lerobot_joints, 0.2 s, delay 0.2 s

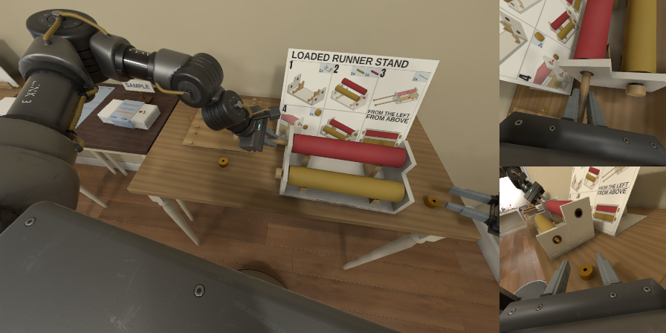R joints 33 70 -38 79 -50 51 -147, 515 -427 51, 34 89 -29, 93 -36 0, 48. L joints 97 36 -104 124 -44 -26 -102, 529 83 96, 46 -49 -74, -87 -11 -47, 15. Torso joints 645. Base. Camera 120 22 525, 56 18 -81, 31 -95 0
{"right_j1.pos": 32.5, "right_j2.pos": 69.6, "right_j3.pos": -37.9, "right_j4.pos": 79.1, "right_j5.pos": -50.2, "right_j6.pos": 50.8, "right_j7.pos": -147.0, "right_grip.pos": 44, "left_j1.pos": 97.4, "left_j2.pos": 35.6, "left_j3.pos": -103.6, "left_j4.pos": 124.4, "left_j5.pos": -44.5, "left_j6.pos": -26.5, "left_j7.pos": -101.9, "left_grip.pos": 13, "t1.pos": 644.9, "forward.pos": 0.0, "left.pos": 0.0, "turn_left.pos": 0.0}

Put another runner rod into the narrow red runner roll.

{"right_j1.pos": 32.5, "right_j2.pos": 69.6, "right_j3.pos": -37.9, "right_j4.pos": 79.1, "right_j5.pos": -50.2, "right_j6.pos": 50.9, "right_j7.pos": -147.0, "right_grip.pos": 44, "left_j1.pos": 97.3, "left_j2.pos": 31.9, "left_j3.pos": -103.2, "left_j4.pos": 123.0, "left_j5.pos": -45.7, "left_j6.pos": -27.7, "left_j7.pos": -99.0, "left_grip.pos": 41, "t1.pos": 644.8, "forward.pos": 0.0, "left.pos": 0.0, "turn_left.pos": 0.0}
